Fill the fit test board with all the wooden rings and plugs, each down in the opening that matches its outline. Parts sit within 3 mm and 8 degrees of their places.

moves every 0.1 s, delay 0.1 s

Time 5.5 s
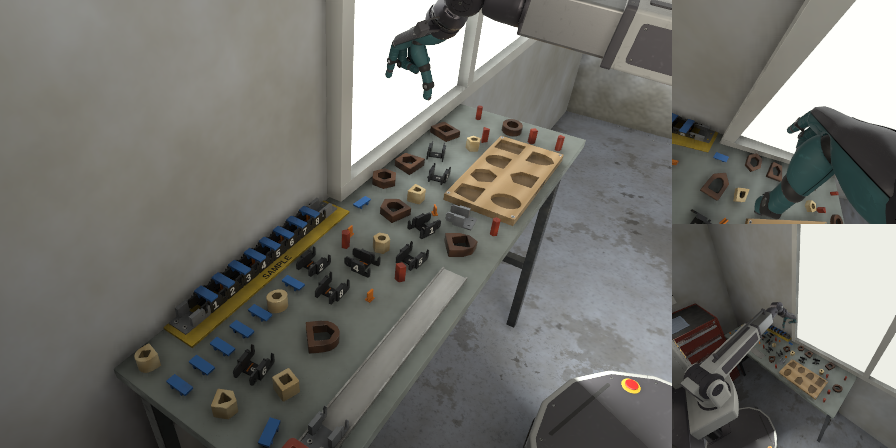C538 R537617508500600500441500580065t515490622i516603619m506536587r491532578l482533571e579569478

R497504491500501500500t500502500i500499500
R491510480500503500500t500505500i499496501
R486515469500505500500t500508500i499493502
R483518461500506500500t500510500i499491503
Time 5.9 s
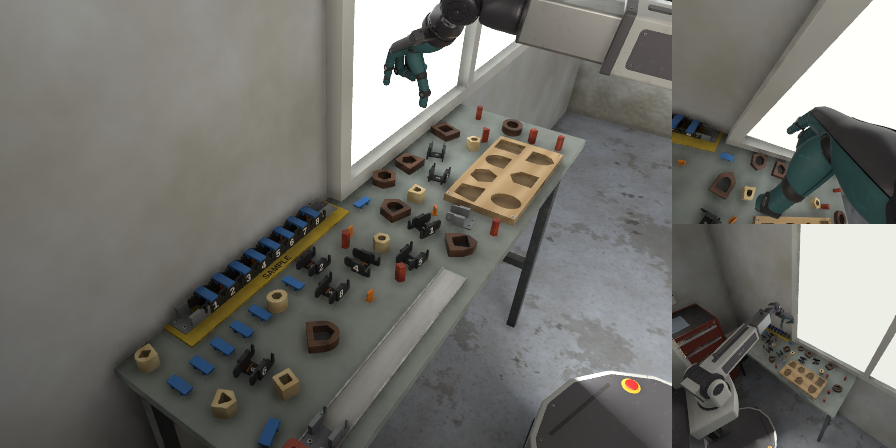C538 R534620503500600500443500582060t515493622i515601619m506536587r491532578l482533571e577571474

R481522453500506500500t500510500
R478524448499507500500t500505500i500497501
R477526445499508500500t500504500i500497501
R477527445499508500500t500503500i500496501l501500500
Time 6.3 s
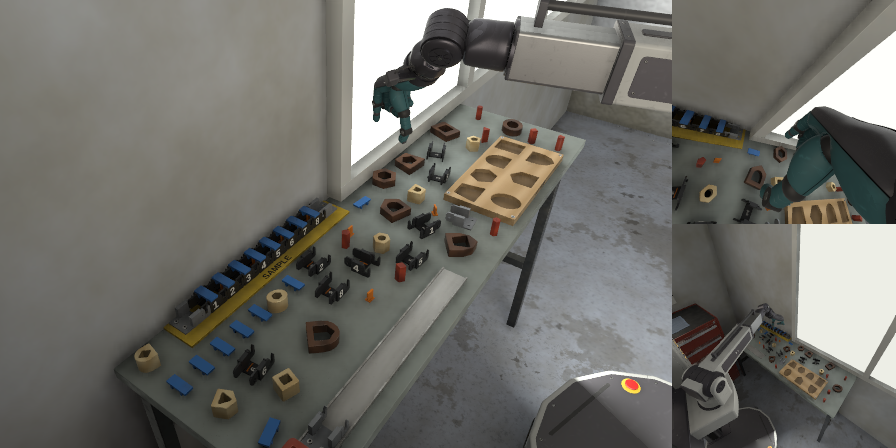C538 R526629481501600500452500588047t515503622i515593621m506536587r491532578l482533571e568578456

R477528446499507500500t501516500i501483502m500499497r500499496l501499497
R477529446500507500500t500501500i500499500m500500499r500500499l501500500
R477529447500508501500t500497500m500500501l500500501
R477530447499508500500m500501502r500500501
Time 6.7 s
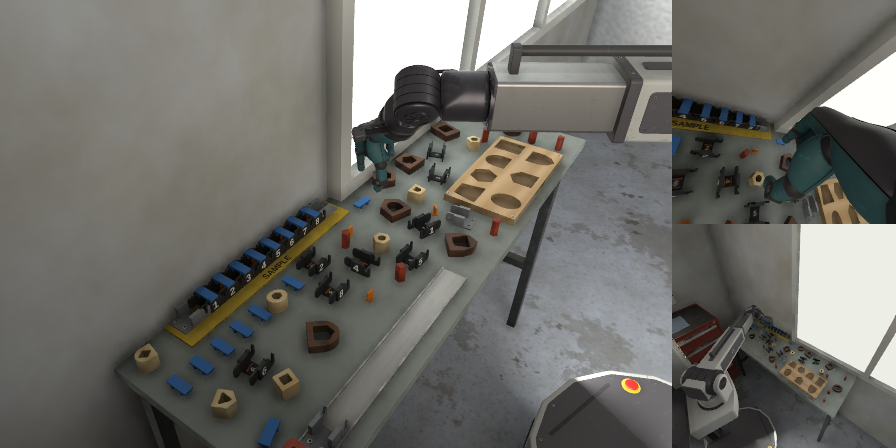C538 R516642458501600501462500593035t516511622i515585623m506536585r492531577l482532569e557588435

R477530448499507500500
R478531448499507500500
R478532448499507500500
R478532449499507500500
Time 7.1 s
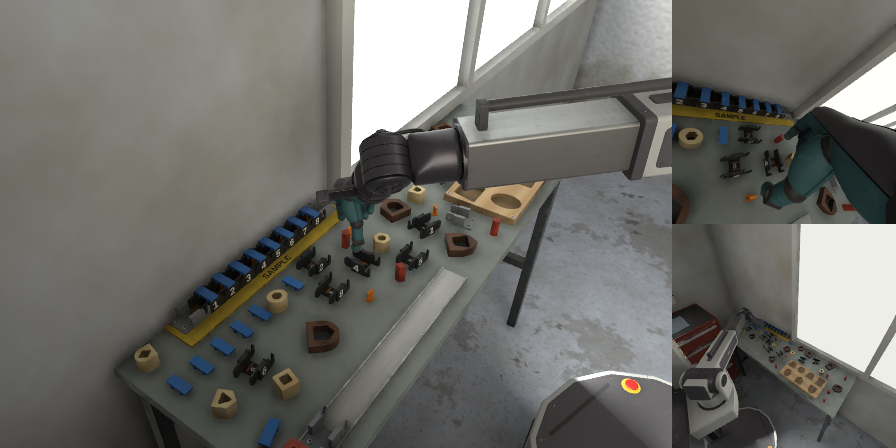C538 R507655435500600500473500596043t515505622i515590622m506537587r492531578l482532571e544600414

R480531453499506500500
R481529457499506500500
R485524466499505500500
R489520474499504500500
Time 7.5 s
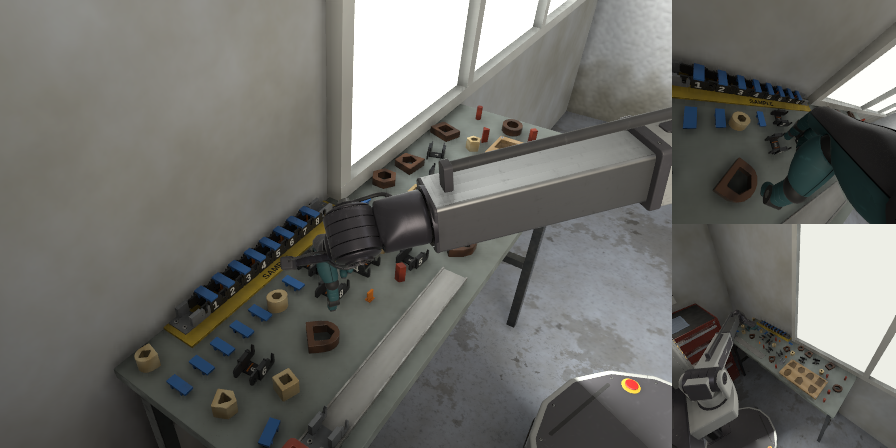C538 R498668414500600500482500598043t515505622i515590622m506537587r492531578l482532571e532611395

R493518482
R495515489499501500500
R497508495
R499502499
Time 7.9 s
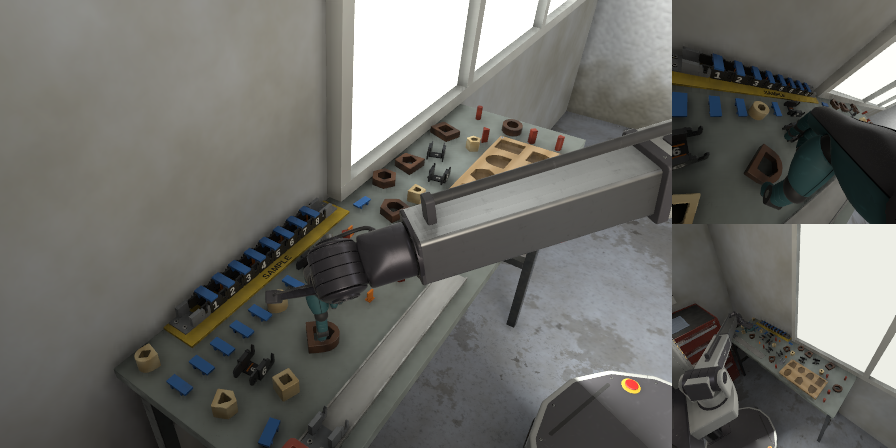C538 R495676407501600500486501599043t515505622i515590622m506537587r492531578l482532571e527618387

R500500501500500501500
hold
R500499501500500500500
hold
hold
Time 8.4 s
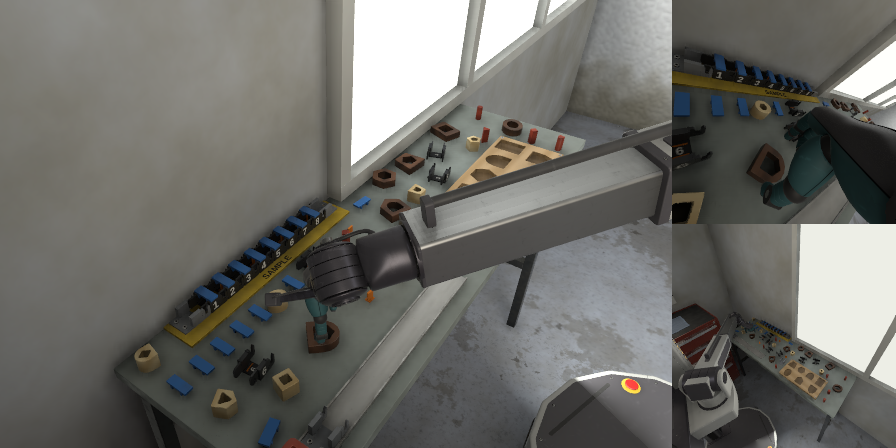C538 R495676407500600500486500599043t515505622i515590622m506537587r492531578l482532571e527619386

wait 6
R501513503t500503500i500489501
R501526504t500506500i500486501
R500528503500501499500t500510500
R500521502t500509500i500493500
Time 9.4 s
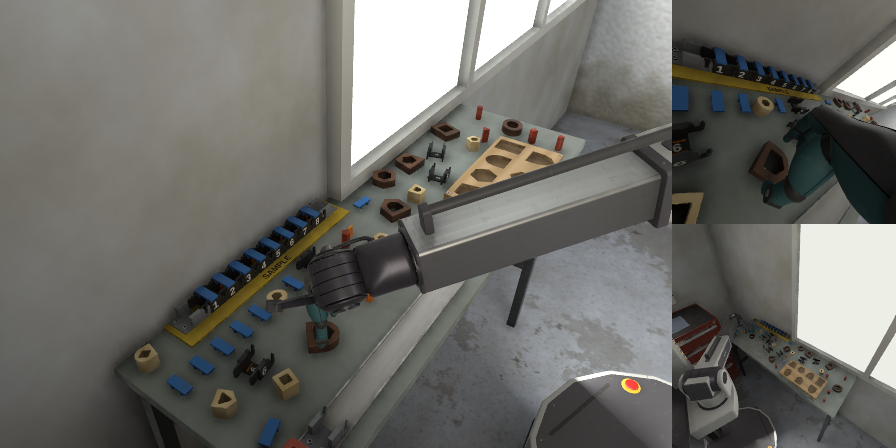C538 R495681407500600500486500599037t515507622i515582623m506537587r492531578l482532571e527624387

R500512501500500500500t500507500
Rt499505500
Rt500497499i501496500m500500499
Rt500501499i501491500m500499497r500499497l501500498
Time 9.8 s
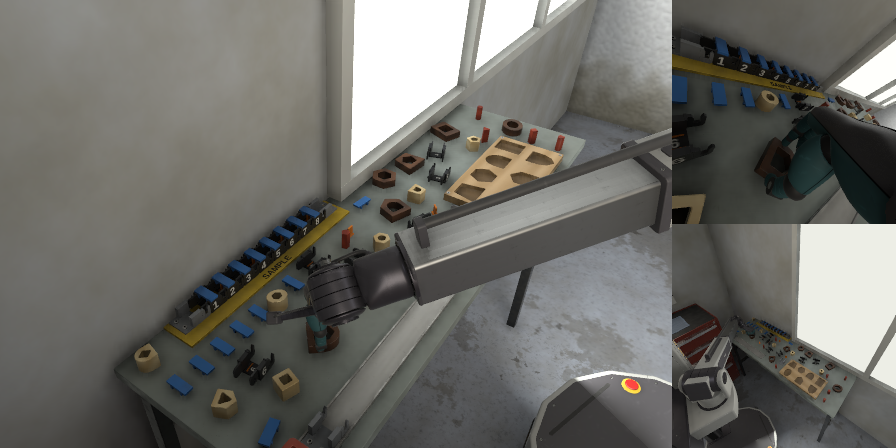C538 R495685408500600501486499599026t515516622i515577623m506537587r492531578l482532571e526628386

Rt500503499i501489499m500498496r500499496l501500497
R501507500t500505499i501489499m500498496r500499496l501499497
Rm500499496r500499496l501500497
Rt500505500m500499497l501500498
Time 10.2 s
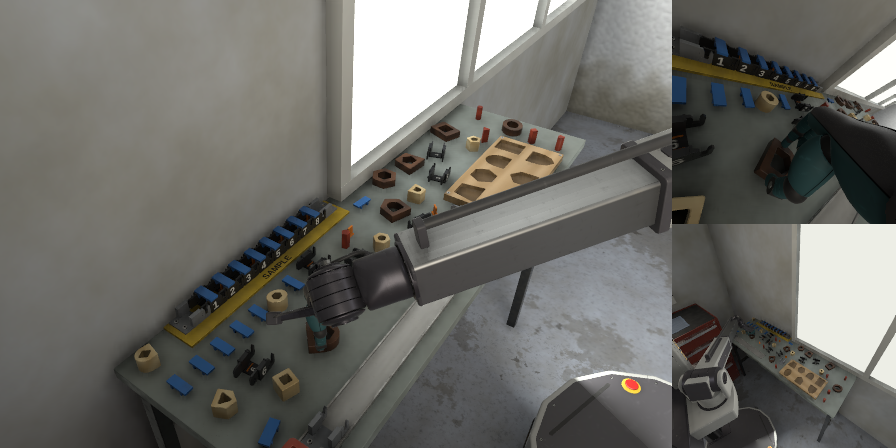C538 R495685408500600502486498599024t515516622i515574623m506535582r492530574l482531567e526628386

Rr500500497
hold
R500500501500500500500i501490499m500500499
hold
Rt500506499i501491499l501500500
hold
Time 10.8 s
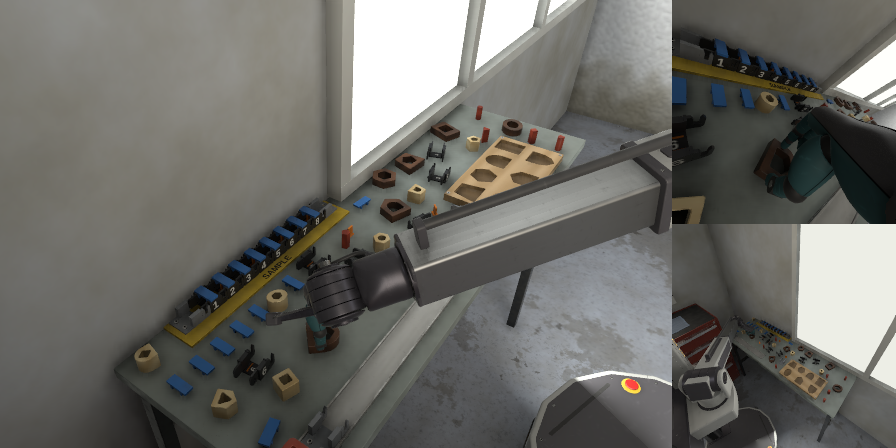C538 R495685408500600503486497599022t515516622i515572622m506534580r492530572l482531565e526628386

R500499501500500500500
hold
hold
R501501501
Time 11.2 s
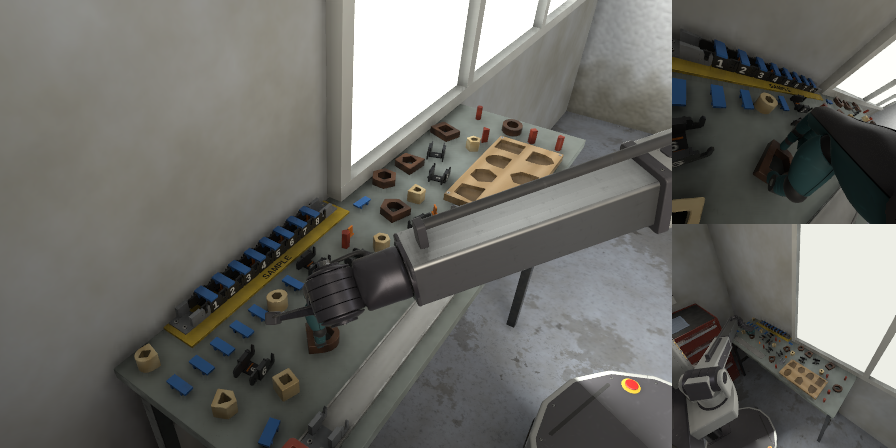C538 R495685408500600503486497599017t515519621i515568622m506534580r492530572l482531565e526628386

R500500501t501504500i501495500l501500500
Rt501505499i501495499m500499499r500500498l501500499
Rt501506499i501495499m500499498r500500497l501500498
Rt501507499i501495499m500499497r500500496
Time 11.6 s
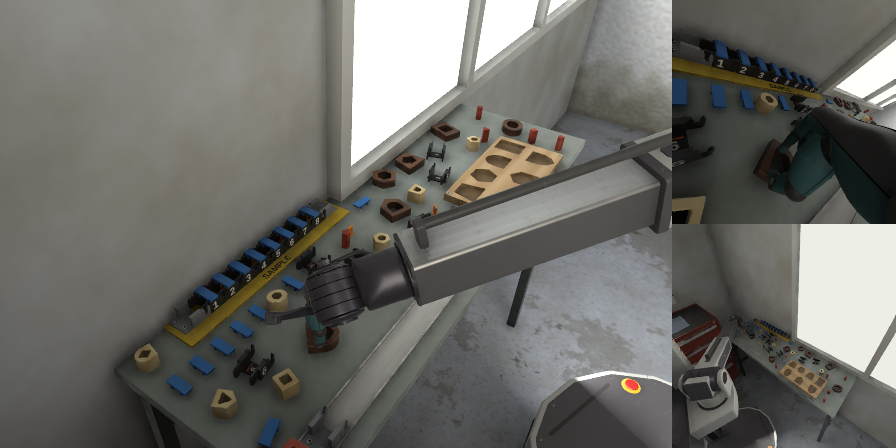C538 R495685408500600503486497599011t515521621i516562622m507534579r492530571l483531564e526628386

Rt501509499i501493499m500500497l501500498
Rt501509498i500499500m500500497r499500497
Ri500502500
Rt500495501i499512502m500500503r499500501l501500502
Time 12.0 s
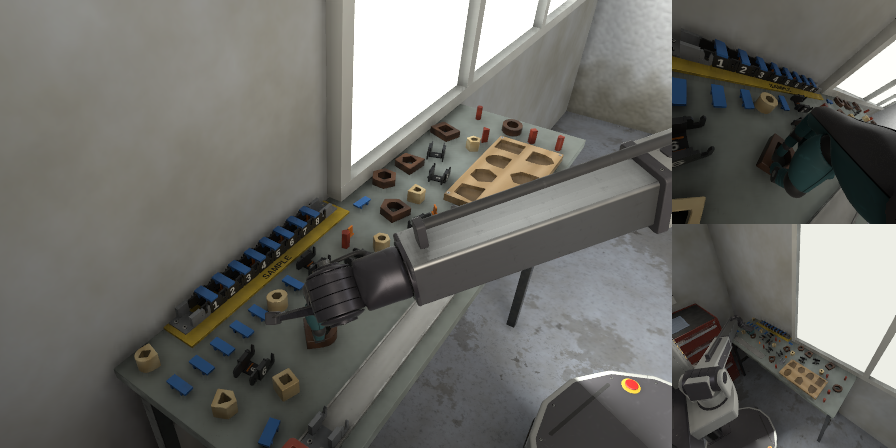C538 R495685408500600503486497599000t516531619i517557621m507533576r492530569l483531562e526628386

Rt499480503i498525502m500501503r500500505l500501504
Rt499475503i498529501m500501507r500501505l500501508
Rt499480501m500501506l500501506
Rm500502507r499501503l500500504
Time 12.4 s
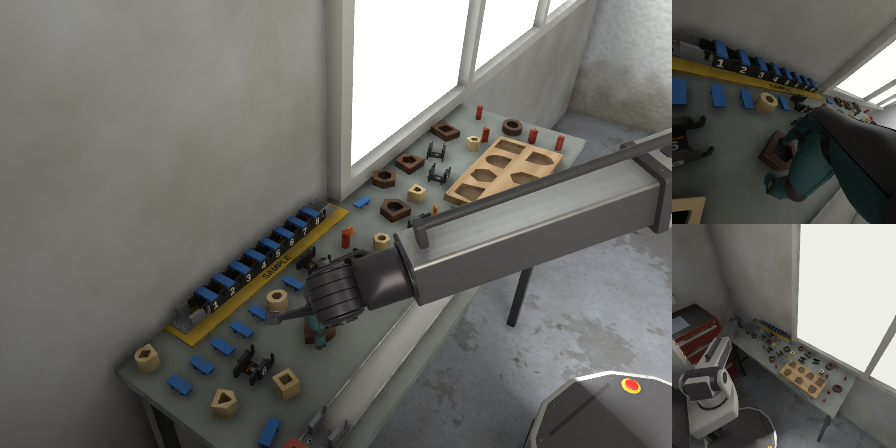C538 R495685408500600503486497599032t516512622i515584623m507534581r492530574l482532567e526628386

Rr499501503l500501502
Ri500501500l500501502
Rr500500502l501501502
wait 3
R501498501499500500500
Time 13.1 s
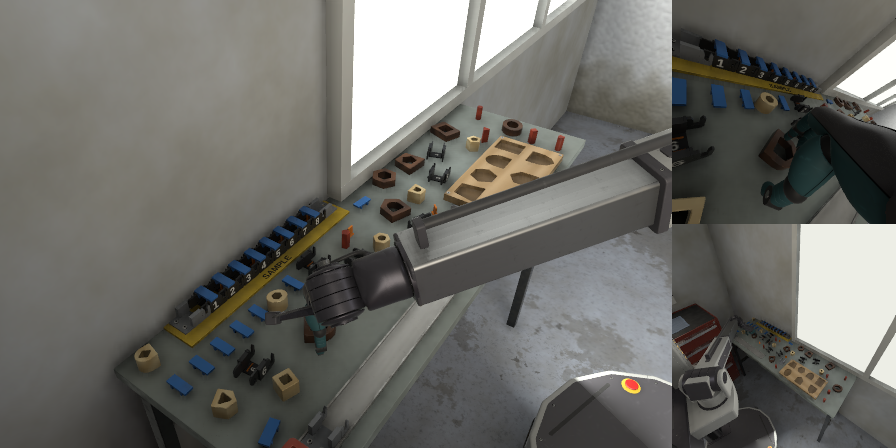C538 R495685408500600503486497599042t515505622i515589622m507536586r491531578l482532571e526628386

R501496501497500500500
R502493500
R501489500
R501484500
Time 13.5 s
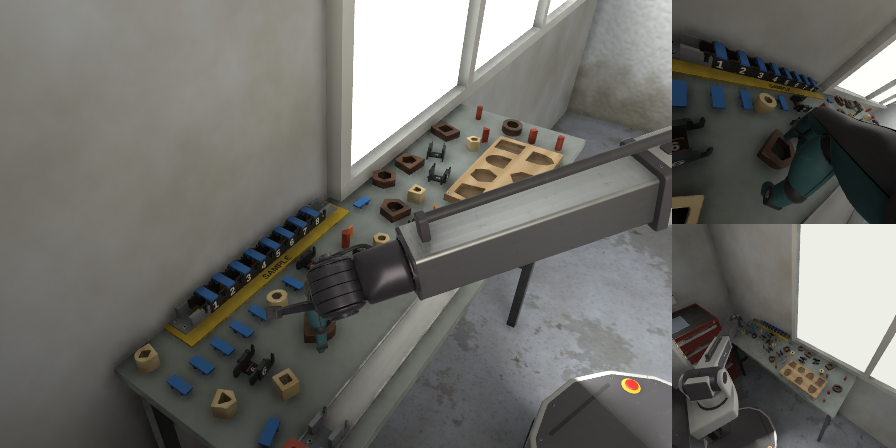C538 R495683408500600500486500599042t515505622i515589622m507536586r491531579l482532571e526626387

R500482501
R500484501
R500491502
hold
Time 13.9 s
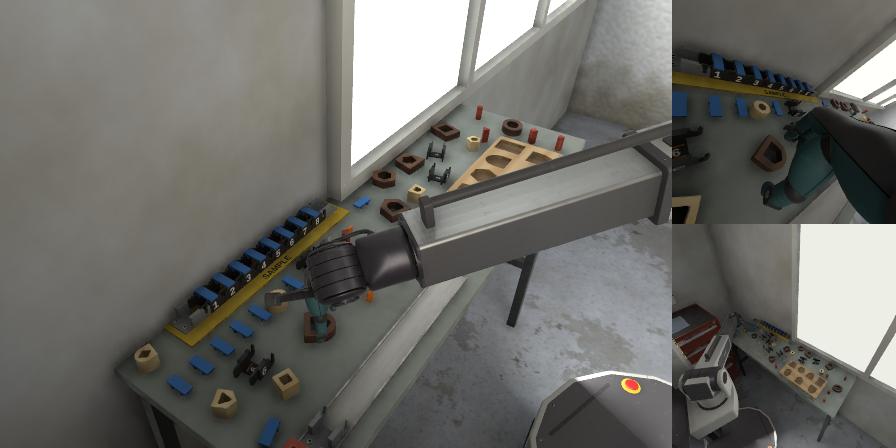C538 R495676407500600500486500599042t515505622i515589622m507536586r491531579l482532571e527620387

R500499501
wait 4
R501500502
hold
R500499502
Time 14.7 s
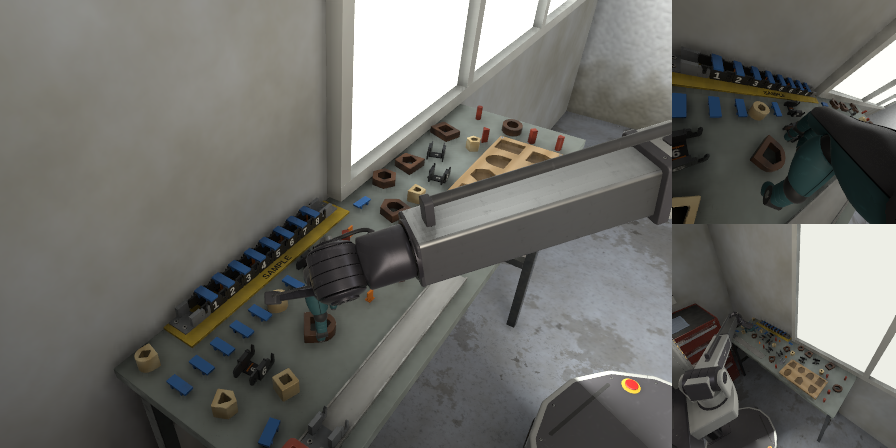C538 R495676408500600500486500599042t515505622i515589622m507536586r491531579l482532571e527619387

hold
hold
R505496505
R512490511
R523488520500501500500
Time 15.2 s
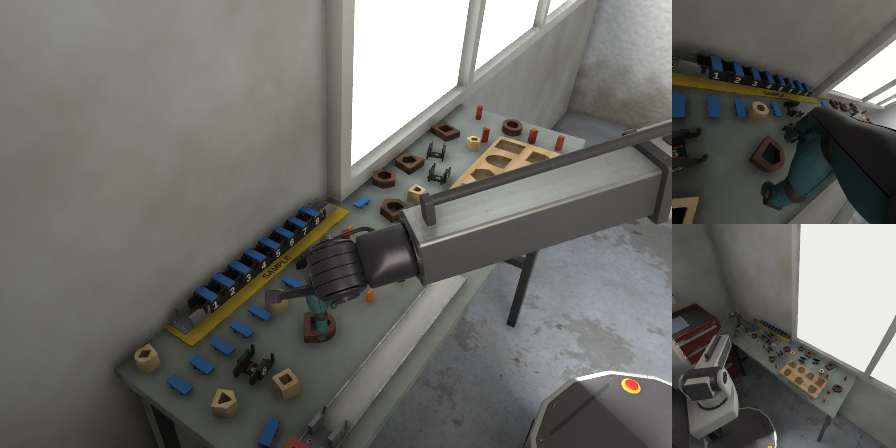C538 R496675408500600500486500599042t515505622i515589622m507536586r491531579l482532571e527619388

R532490529500502500500
R541493537499503500500
R547495541499503499500
R550496544500503499500
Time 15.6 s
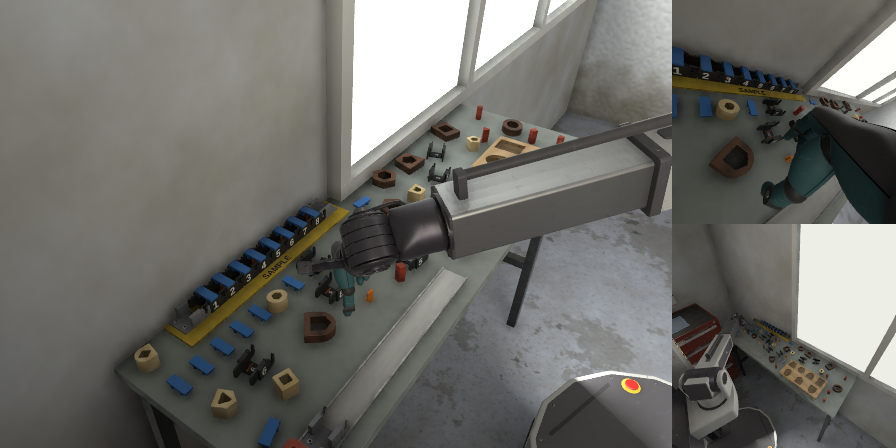C538 R509671419500600500489500599042t515505622i515589622m507536586r491531579l482532571e540615398

R551497545501503500500
R551498545501503500500
R551500544500503499500
R551502544500503499500
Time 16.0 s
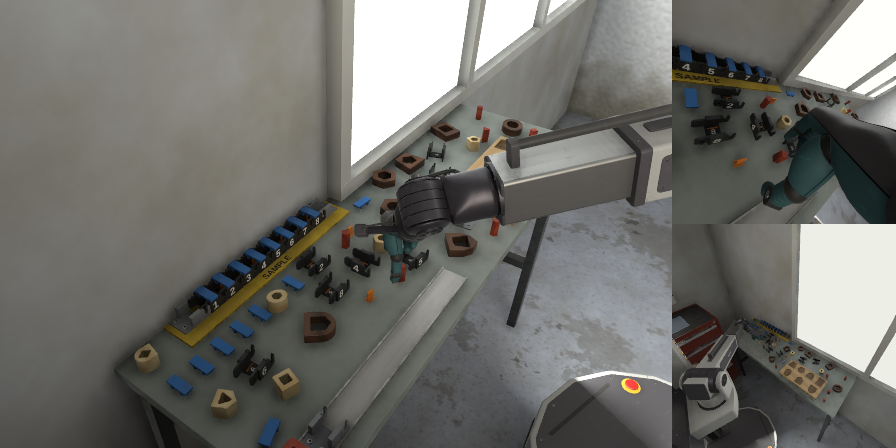C538 R530670438500600500493500600042t515505622i515589622m507536586r491531579l482532571e560613413

R550503544500503499500
R548504542
R545505539501502500500
R538505534501503500500
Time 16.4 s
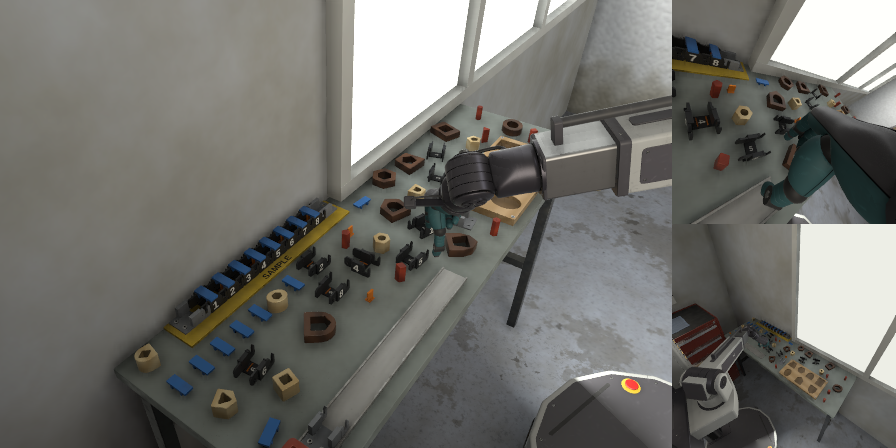C538 R551671456500600499496501600042t515505622i515589622m507536586r491531579l482532571e580613429

R530506527
R521508520500501499500
R515509514500501499500
R508507508
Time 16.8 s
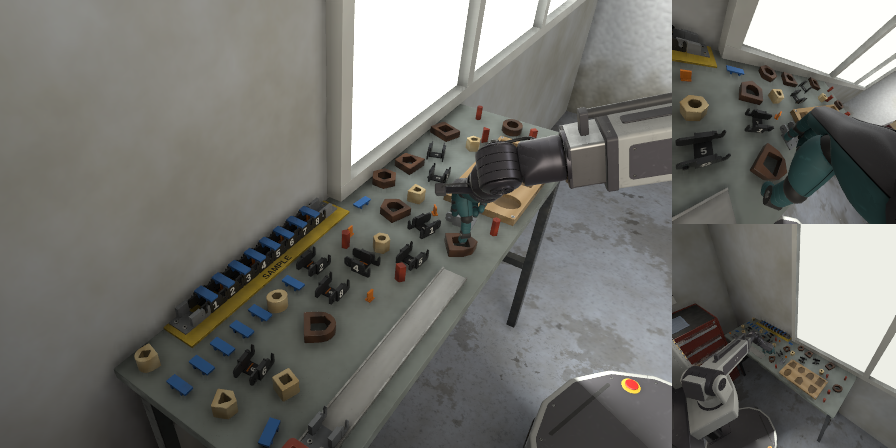C538 R565673468500600499499501600042t515505622i515589622m507536586r491531579l482532571e592615438

R503503504
hold
R500500501
Ri500499500
R500511502t500503500i500496500
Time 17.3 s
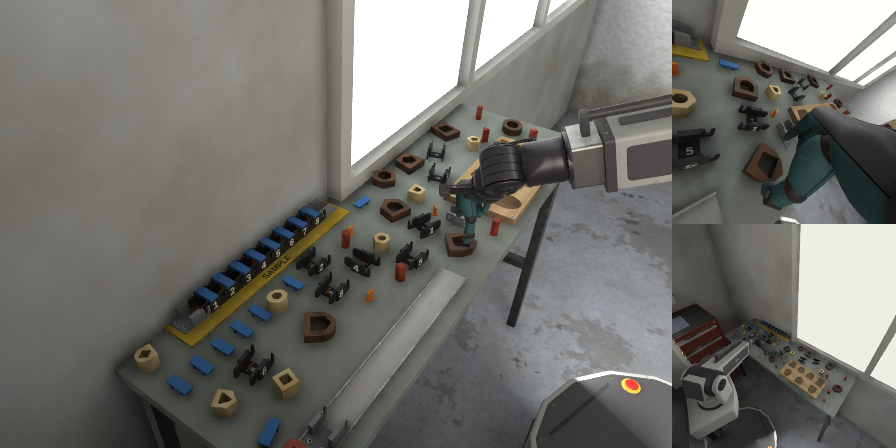C538 R567675470501600499500501600042t515505622i515589622m507536586r491531579l482532571e594616439

R500525503501500500500t500507500i500493501
R499529503t500510500i500490501
R500524501t500509500i500490500
R500514501t500506500i500496500
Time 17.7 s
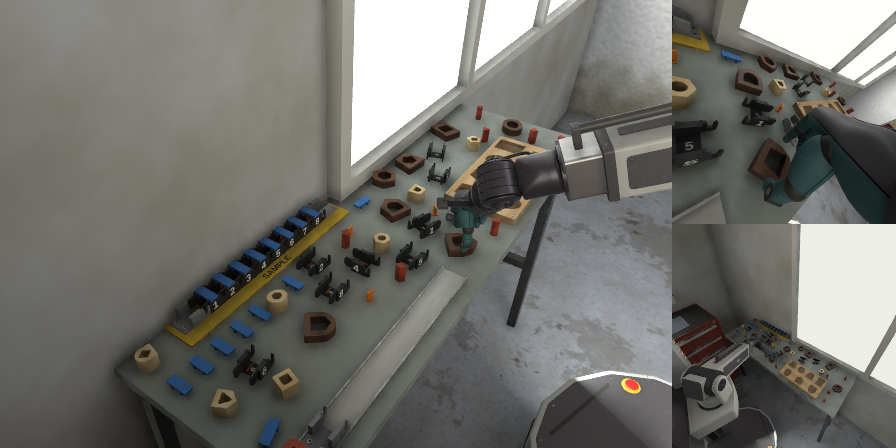C538 R567684470501600500500500600033t515511622i515583623m507536586r491531579l482532571e593623439

Rt500498500i500501500
Rt500503499i501492500m500499498r500499497l501500498
Rt501504499i501490500m500498496r500499496l501499496
Rt501510499i501487499m500498496r500499496
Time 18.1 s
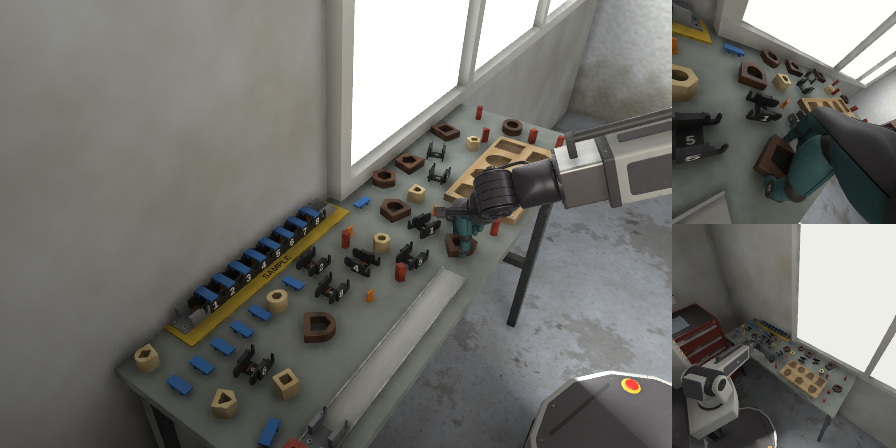C538 R567687470501600501500499600031t515512622i515581623m507536586r491531578l482532570e593626439

Rt501513498i501486499m500498496r500499496l501499496
Rt500515498i501484499m500498496r500499496l502500496
Rt500517497i501483498m500499496r500499496
Rt501517497i502481498m500499496r500499496l501500497
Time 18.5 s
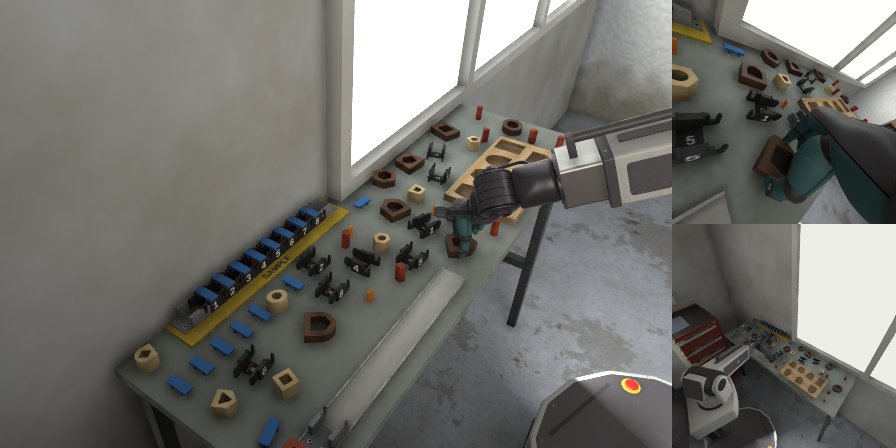C538 R567687470501600500500500600028t515513622i515579623m507533581r492530573l482531565e593626439

Rt501519497i502480498m500499496r500499496l501500497
hold
R500495501t501521496i502478497m500500497r500499496l501500497
R501486501t501523495i502477497m500500497r500500496
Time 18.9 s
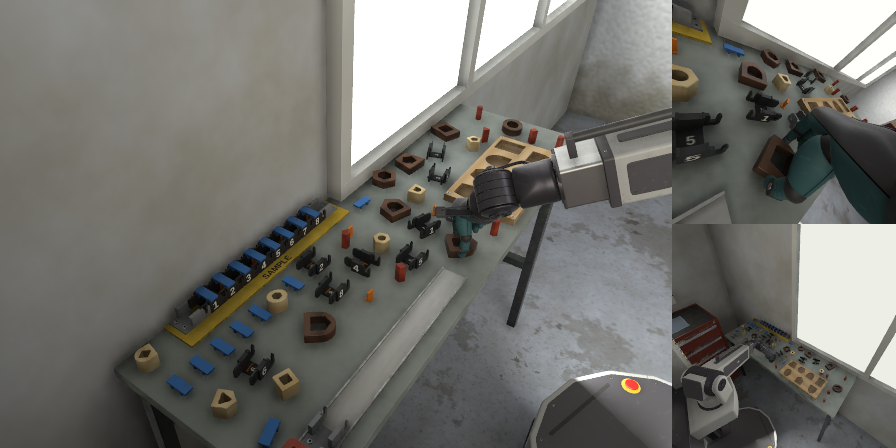C538 R567687470501600500500500600027t515513622i515578623m507532576r492529569l483531561e593626439

R502477503
R503470506499501500500t502523495m500500497r500500497l500500499
R507467518499503500500
R514467533499506501500t502522495m500500497r500500497l500500499
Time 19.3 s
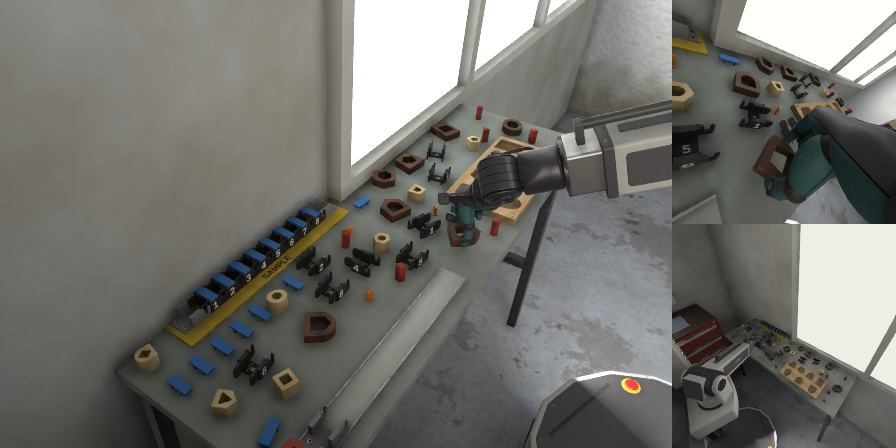C538 R567678471501600500500500600027t515513622i515578623m507532573r492528566l483531558e594619440

R522476546498508501500
R528486555498510500500
R532494558498511500500
R534497558499511501500
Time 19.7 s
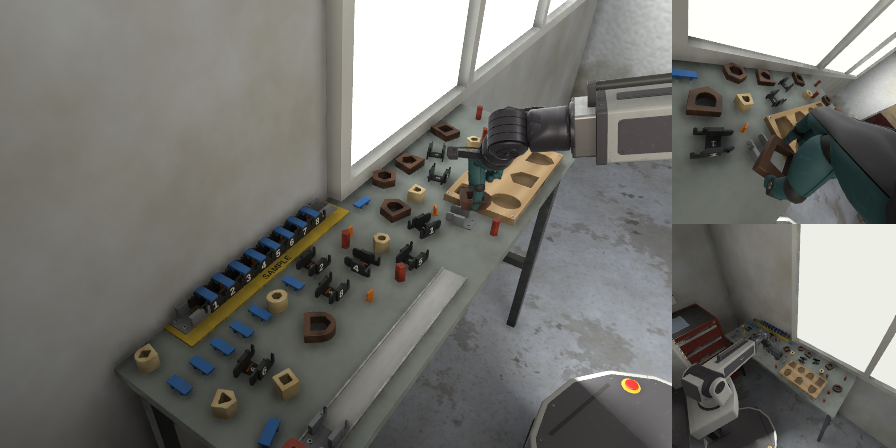C538 R575668488500600497511503599027t515514622i515579623m507532570r492528565l483531557e599609455

R537498557499511501500
R539498556498511500500
R541500554498511500500
R543502553499512501500
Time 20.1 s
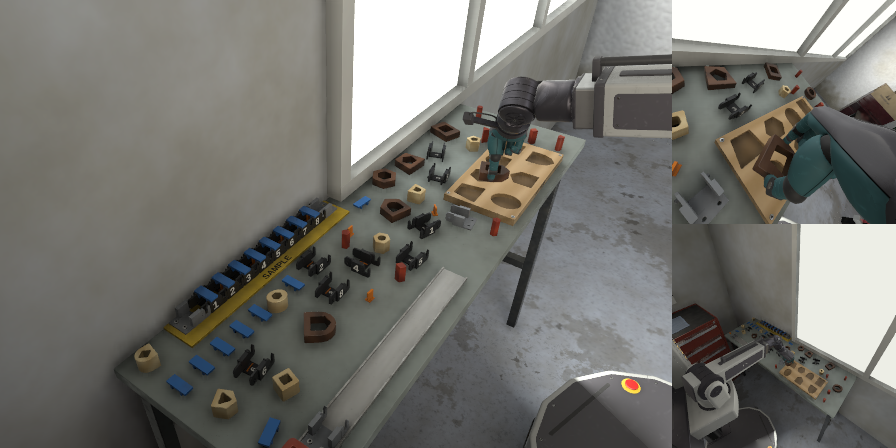C538 R590666512497600493527507596027t516514622i515579623m507532570r492528564l483531557e609608475

R545503552499512501500
R547503550499511501500
R549504548499511501500
R549505545499511500500
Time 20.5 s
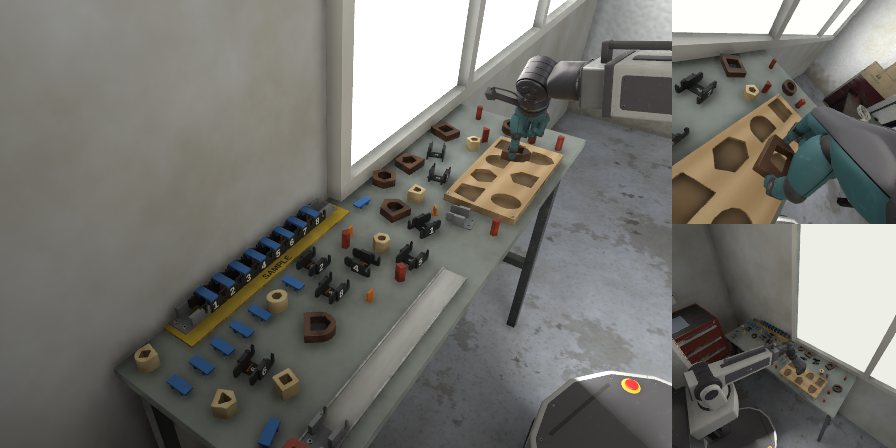C538 R609667534494599491542511590027t516514622i515579623m507532570r492528564l483531557e621608494

R544508539499510500500
R538511532499508500500
R528516523500506500500
R518520515500504500500
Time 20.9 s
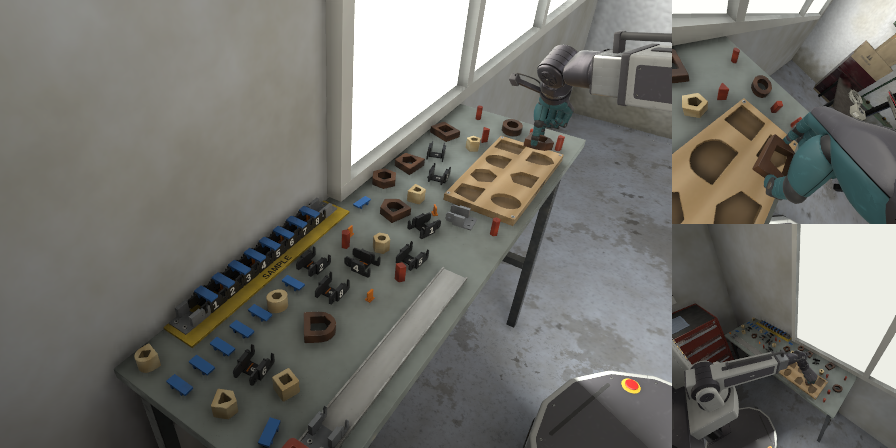C538 R628670550491599490554514583027t516514622i515579623m507532570r492528564l483531557e633610510

R510520508
R504518503
R501512501
hold
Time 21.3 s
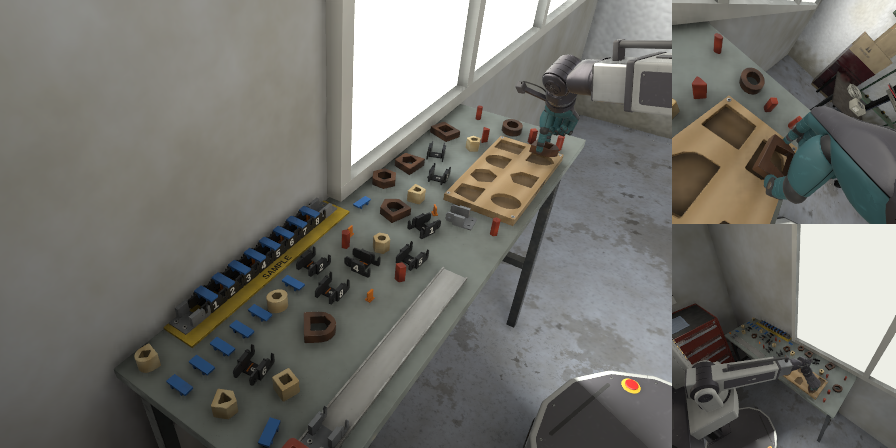C538 R633678554491599490557514581027t516514622i515579623m507532570r492528564l483531557e637616514

R500501501500501500500
Rt501521495i503476496r500501498
hold
R499504501
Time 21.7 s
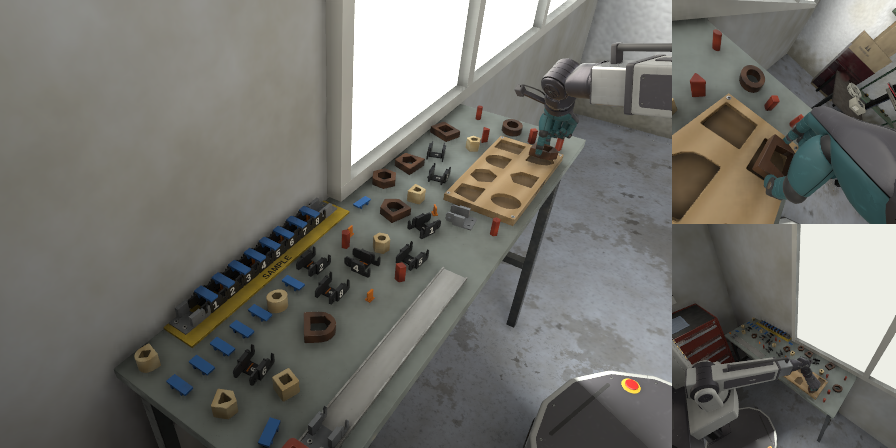C538 R633679554491599490558514581027t516514622i515579623m507532570r492528564l483531557e637617514

R497509502
R497510503
R499507502t500520496i502477497
R501503502
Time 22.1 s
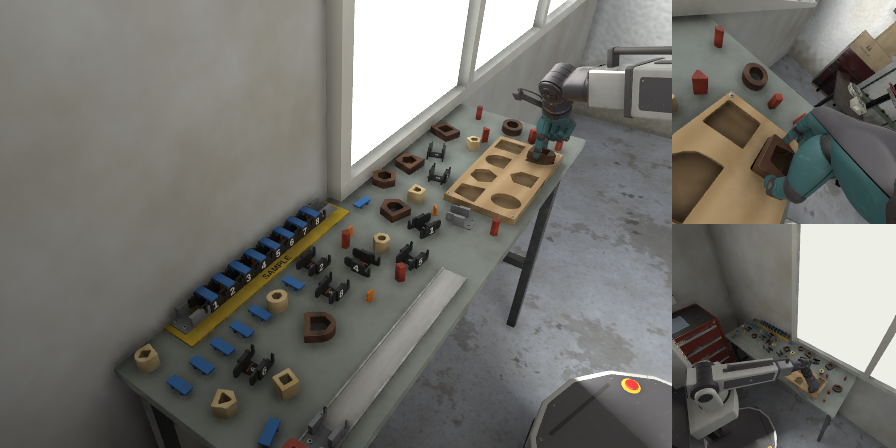C538 R632682554491599490557514581027t515514622i516579623m507532570r492529564l483531557e636620515

R502501503i502478497
R501501502502500498500
R499502500505500495500
R498503499506500493500t502520496i502479497
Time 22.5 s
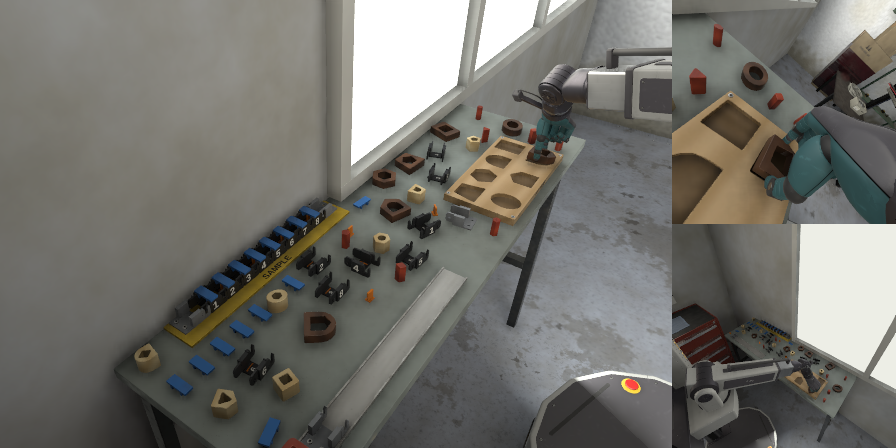C538 R633683555492599491558512581027t514513622i515578623m507532570r492529564l483531557e636621515

R498503499506500493500t502519496i502480498
R498503499505500495500
Ri501481498
R499502501t502521495i502478497
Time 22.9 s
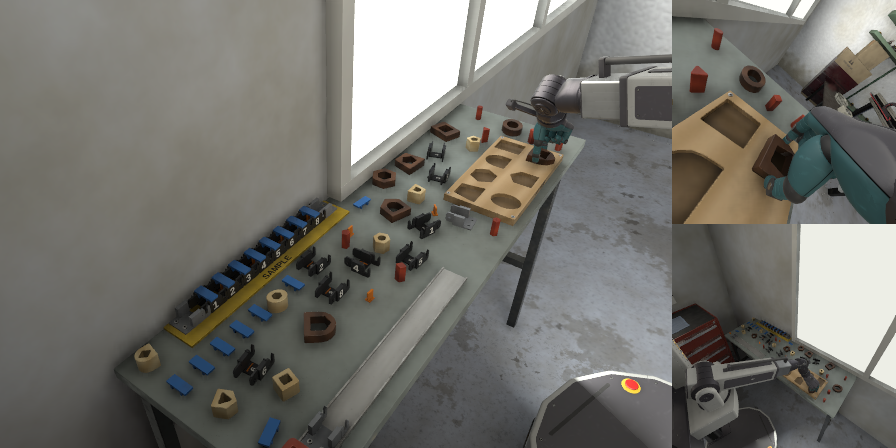C538 R632683554501600500558500581027t515513622i515578623m507532570r492529564l483531557e632624511

Rt502522495i502476496
hold
hold
Rt503519496i503479497
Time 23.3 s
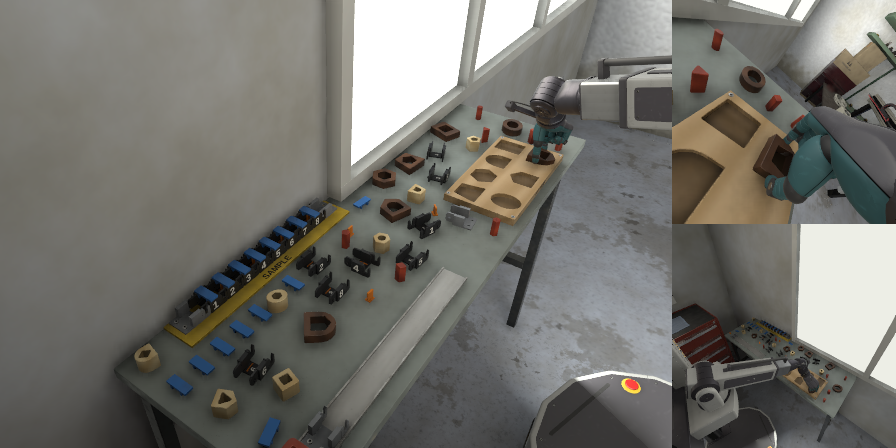C538 R632684554501600500558499581027t514514622i514579623m507532570r492529564l483531557e632624511

Rt501509499i501490500r500500499
R500500501t500499500i500500501r500500499
Ri500501500r499500500
Rt500499500r499500500
Rt500499500r500500499
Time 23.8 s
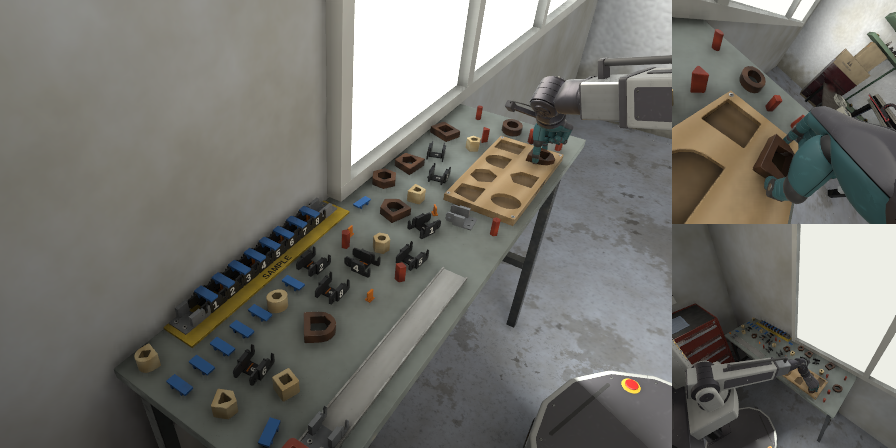C538 R632684554501600500558500581029t514512622i514581623m507532570r492529564l483531557e632624511

Rt500498500i500501500r500500499
Rt500495499i500506499m500500503r500500502l500500502
Rt501493499i500509499r500501507l500499505
Rt501496500i501506499m500502511r499501506l500499508
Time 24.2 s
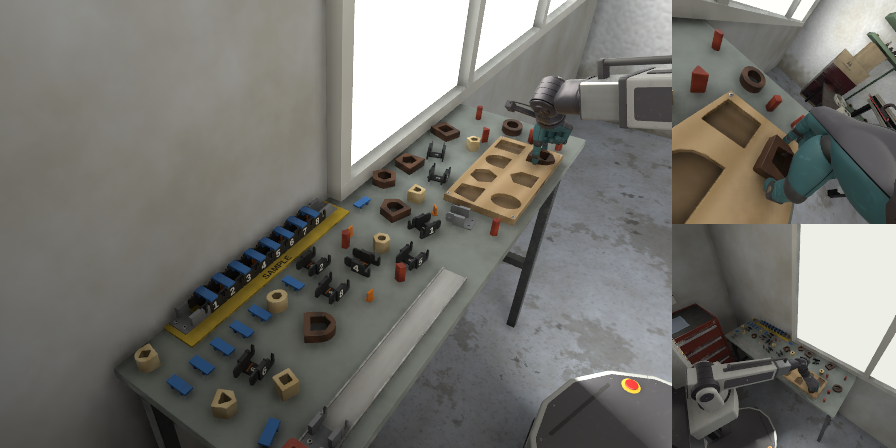C538 R632684554501600500558499581033t514510622i514583623m507532571r492529564l483531557e632624511

Rt501499500m500502511l500500506
R499498500m499503510r499500505l500501504
R498489499t500499500i500501500m499503507r500500505
R494479497t500499500r500500505l500501502
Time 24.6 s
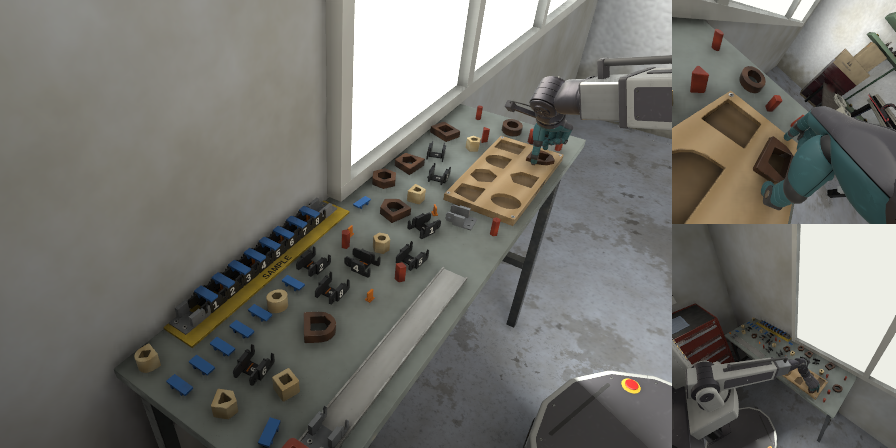C538 R632683554501600500558499581041t515506622i515589622m507534582r492530572l482530564e631624510

R483474492500501500500r500502504l500502506
R470476485500503500500
R457483477500505500500l500501504
R448490472499505500500
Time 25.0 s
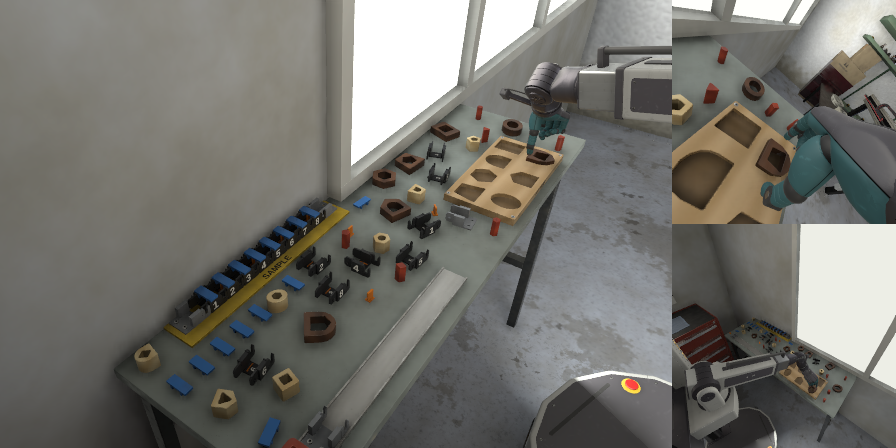C538 R625674551501600500560499580043t515505622i515590622m506536586r491531578l482532569e626616507

R445495471499505500500
R444496471499505501500
R444497470499506501500
R443499470499506501500
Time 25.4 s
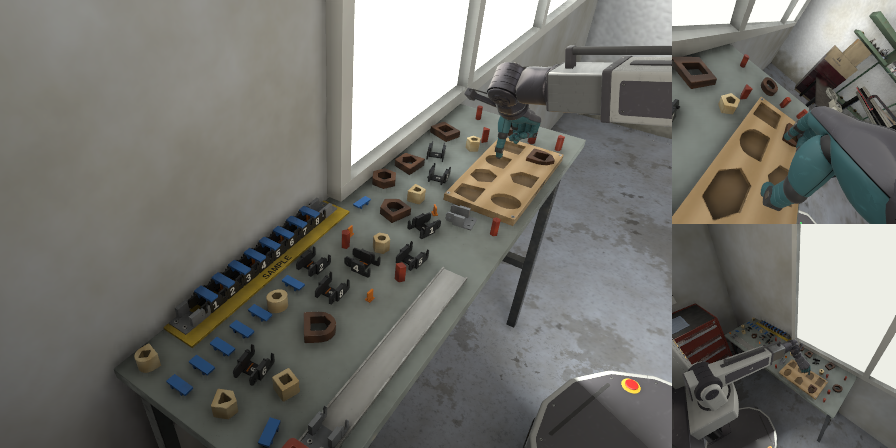C538 R603670538501600500566499575043t515505622i515590622m506536586r491532578l482532570e605613499

R443500470499505500500
R443501470499505500500
R444502471500506501500
R444503471499506501500
